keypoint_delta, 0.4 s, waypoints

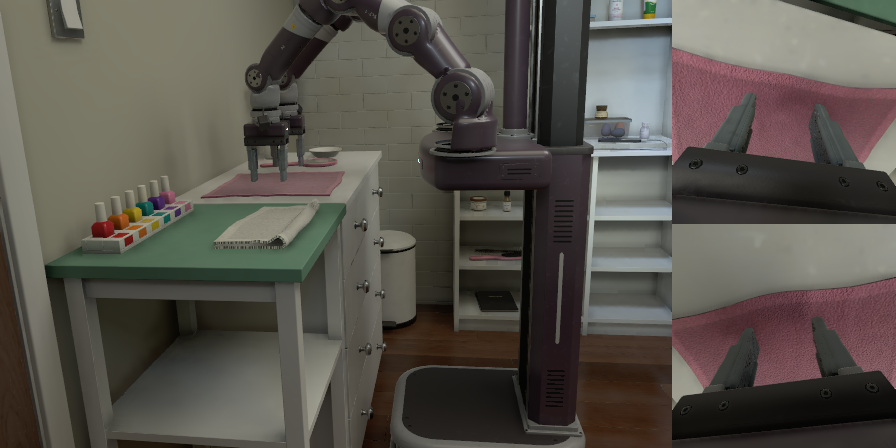R -140 246 1642, 0 100 1, 99 0 -12, 58. L -167 242 1407, -1 100 1, -99 -1 12, 59. Base. Camera 1086, -1 25 97, 100 4 0

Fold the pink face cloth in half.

R499528499500500499500500500 L499532501500500499501499499 B500500500
